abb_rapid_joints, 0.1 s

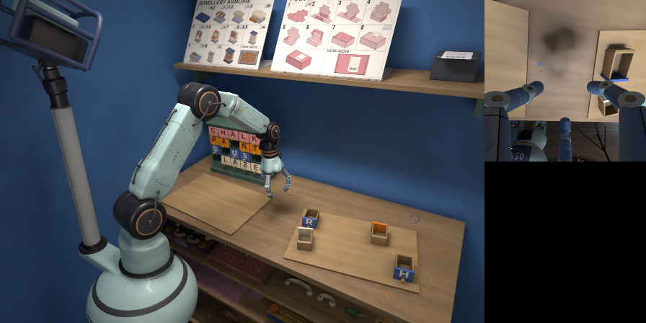R joints 13 33 92 -8 51 103, 511 -154 146, -5 -13 -99, -36 -92 14, 71, tips 0 -43 146, 38 22 146, -37 21 146. Torso joints 307. Base. Camera -456 -703 871, 72 52 -47, 56 -83 -6
MoveAbsJ [13.0,32.6,91.9,-8.4,51.4,103.3], vmax, fine, tool0;
g_MoveTo 70.7;
Set_thumb [0.0,-43.2,146.2];
Set_index [37.8,22.1,146.4];
Set_middle [-37.4,21.3,146.4];
Set_torso [307.0];
Set_base [0.0,0.0,0.0];

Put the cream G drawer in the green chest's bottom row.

MoveAbsJ [21.1,34.3,90.7,-4.2,51.4,111.3], vmax, fine, tool0;
g_MoveTo 71.3;
Set_thumb [0.0,-42.6,146.3];
Set_index [38.1,22.4,146.4];
Set_middle [-37.6,21.2,147.1];
Set_base [0.0,-0.2,0.0];
